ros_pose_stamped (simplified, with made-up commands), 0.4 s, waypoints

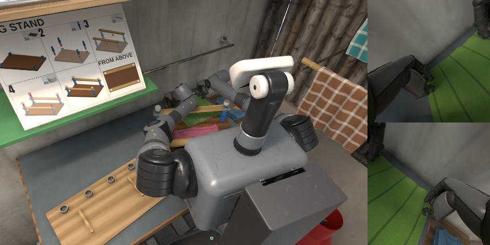R 762 -252 817, 4 1 -100, 96 27 4, 17, tips 17 30 123, 25 62 125, 6 64 126, -15 69 123. L 717 -58 817, 4 0 -100, -98 -19 -4, 14, tips 17 -31 123, 25 -60 126, 6 -63 125, -14 -67 123. Base. Camera -238 311 1730, 64 -30 -71, -36 -93 7
right_pose: {position: {x: 0.7615, y: -0.2520, z: 0.8170}, orientation: {x: 0.604, y: 0.797, z: 0.015, w: 0.013}}
right_gripper: {position: 0.0167}
right_thumb: {thumb_x: 0.0167, thumb_y: 0.0298, thumb_z: 0.1228}
right_index: {index_x: 0.0248, index_y: 0.0615, index_z: 0.1254}
right_middle: {middle_x: 0.0056, middle_y: 0.0645, middle_z: 0.1255}
right_ring: {ring_x: -0.0145, ring_y: 0.0693, ring_z: 0.1231}
left_pose: {position: {x: 0.7168, y: -0.0582, z: 0.8170}, orientation: {x: -0.770, y: 0.638, z: -0.014, w: 0.013}}
left_gripper: {position: 0.0137}
left_thumb: {thumb_x: 0.0169, thumb_y: -0.0312, thumb_z: 0.1232}
left_index: {index_x: 0.0246, index_y: -0.0595, index_z: 0.1255}
left_middle: {middle_x: 0.0056, middle_y: -0.0633, middle_z: 0.1252}
left_ring: {ring_x: -0.0144, ring_y: -0.0674, ring_z: 0.1227}
base: {forward: 0.0000, left: 0.0000, turn_left: 0.000}

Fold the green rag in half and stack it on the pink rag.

right_pose: {position: {x: 0.7628, y: -0.2519, z: 0.8143}, orientation: {x: 0.604, y: 0.797, z: 0.015, w: 0.012}}
right_gripper: {position: 0.0627}
right_thumb: {thumb_x: 0.0167, thumb_y: 0.0043, thumb_z: 0.1234}
right_index: {index_x: 0.0265, index_y: 0.0833, index_z: 0.1247}
right_middle: {middle_x: 0.0056, middle_y: 0.0838, middle_z: 0.1247}
right_ring: {ring_x: -0.0163, ring_y: 0.0832, ring_z: 0.1214}
left_pose: {position: {x: 0.7180, y: -0.0577, z: 0.8141}, orientation: {x: -0.770, y: 0.637, z: -0.013, w: 0.012}}
left_gripper: {position: 0.0658}
left_thumb: {thumb_x: 0.0173, thumb_y: -0.0028, thumb_z: 0.1225}
left_index: {index_x: 0.0265, index_y: -0.0842, index_z: 0.1241}
left_middle: {middle_x: 0.0056, middle_y: -0.0848, middle_z: 0.1236}
left_ring: {ring_x: -0.0161, ring_y: -0.0831, ring_z: 0.1208}
base: {forward: 0.0001, left: 0.0000, turn_left: 0.001}
